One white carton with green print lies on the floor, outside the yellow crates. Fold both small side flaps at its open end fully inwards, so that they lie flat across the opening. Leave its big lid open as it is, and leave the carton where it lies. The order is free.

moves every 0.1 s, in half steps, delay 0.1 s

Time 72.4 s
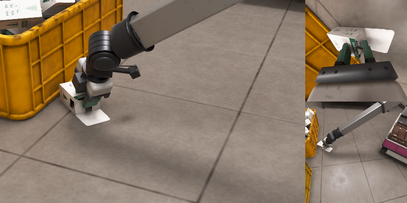C529 R468658529472586543546552428034e501602501

R500500500500500500494
hold
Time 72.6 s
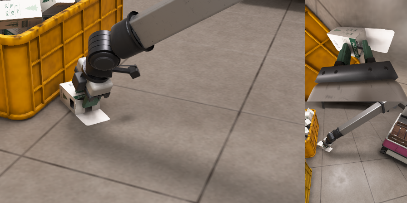C529 R468658530472586544546552428030e501602501

R501502498500500500533
hold
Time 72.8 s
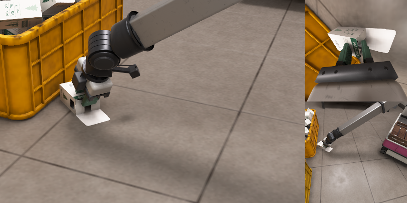C529 R468658530472585544546552428029e501601501

hold
hold
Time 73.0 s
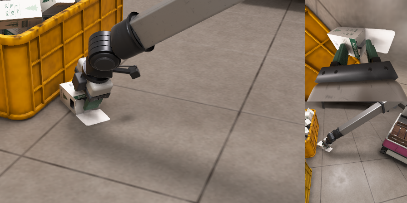C529 R468659529472585544546552428062e501602501

hold
hold
R500482500
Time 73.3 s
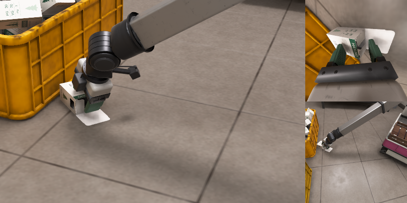C529 R468659529472586544546552428062e501602501

R500464500
R500444497495496503500
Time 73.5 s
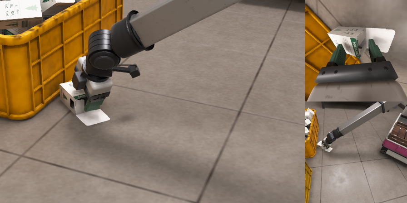C529 R468655529472586544546552428062e501599501

R501432493489492507532
R503428490484490510500
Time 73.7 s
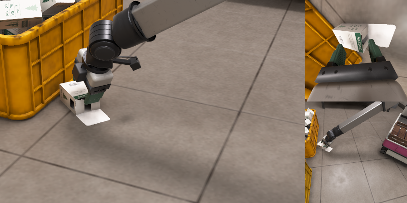C529 R468651529470586541547551427062e502596502

R506432487480488514500
R511436481479486516500
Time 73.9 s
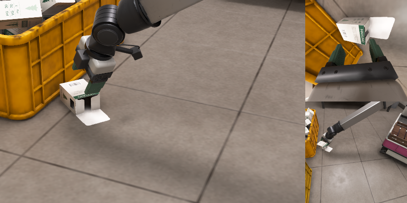C529 R468643528465587534547548426082e504588503

R515440476480486514500
R514456478485488511500
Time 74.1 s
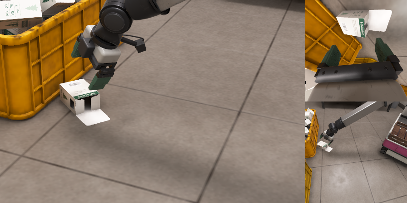C529 R470636525457587523549544425094e511579506

R510474482489492507500
R506488490495496503500
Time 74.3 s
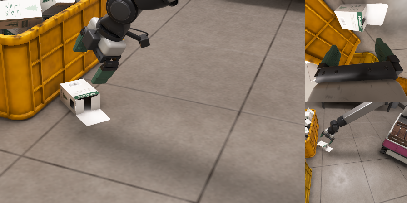C529 R471633523454587519550543425094e513578506

R502494494
hold
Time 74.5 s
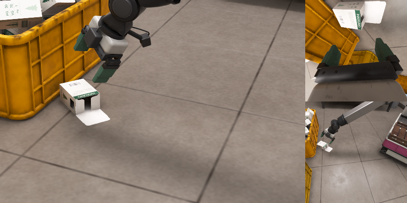C529 R471632522453587517550542425094e514576506

R500496500
hold
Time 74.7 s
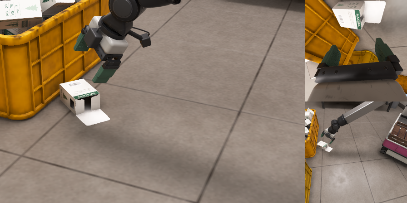C529 R471632522453587517550542425094e514576506

hold
hold
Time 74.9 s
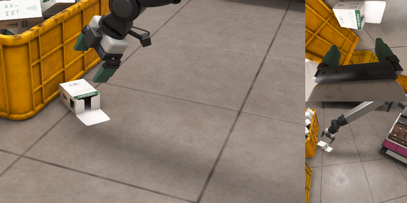C529 R471632522453587517550542425094e514576506

hold
hold
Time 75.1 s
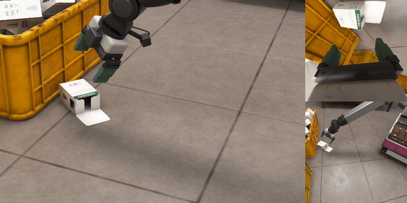C529 R471632522453587517550542425094e514576506

hold
hold
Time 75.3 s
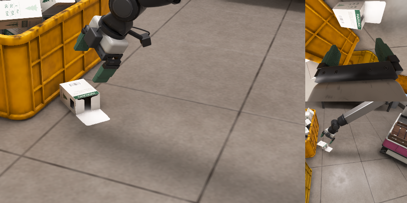C529 R471632522453587517550542425094e514576506

done
